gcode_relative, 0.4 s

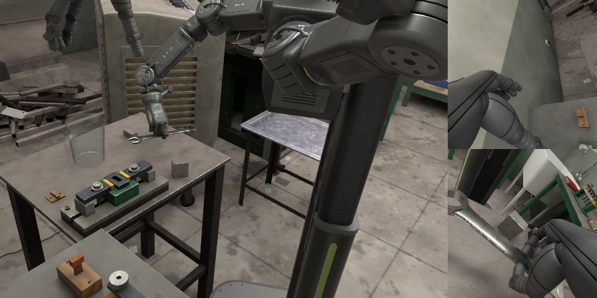R 448 -219 867, 0 2 -100, -60 80 1, 6, tips 14 26 90, 15 51 91, 5 37 53, -8 35 47, -18 35 43. L 333 423 1381, 0 0 -100, -100 0 0, 81, tips 13 10 103, 18 -89 104, 3 -90 105, -11 -90 102, -24 -88 86. Base. Camera 107 901 1548, 10 -85 -52, -98 -16 8

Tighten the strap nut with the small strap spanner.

T1 G91 G1 X-3.2 Y34.5 Z16.2 A-0.1 B-0.1 C16.0 S0.0
T2 G91 G1 X0.0 Y0.3 Z-0.1
